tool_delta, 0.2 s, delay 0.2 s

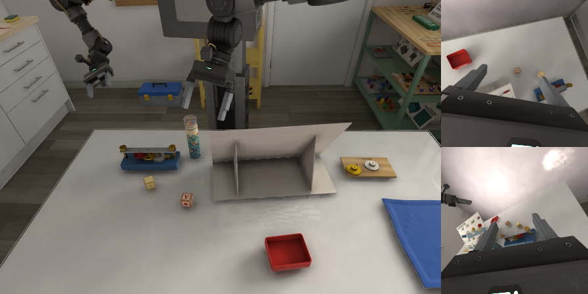R -490 503 959, 30 13 -95, -89 40 -23, 73. L -68 410 637, -32 81 -49, -83 0 55, 110. Base. Camera 758, -3 65 76, 100 5 0

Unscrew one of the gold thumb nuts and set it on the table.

R484498536481479566461 L499500498500500500500 B500500500
